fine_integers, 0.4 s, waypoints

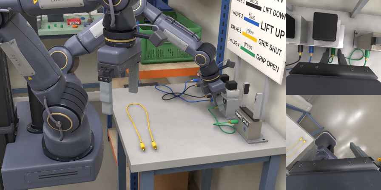R 181 -431 330, 0 0 -100, -60 -80 0, 110. L 634 26 48, 34 -1 -94, 0 -100 1, 27. Base. Camera 66 -1150 663, 20 89 -41, 98 -22 1
18145,-43126,32955,29790,-9962,-38,11000,63423,2604,4774,30870,79,5422,2660,0,0,0

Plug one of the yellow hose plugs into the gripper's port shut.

18169,-43115,32960,29788,-9959,-28,11000,61143,1861,7599,30739,-1060,5366,2660,3,0,0
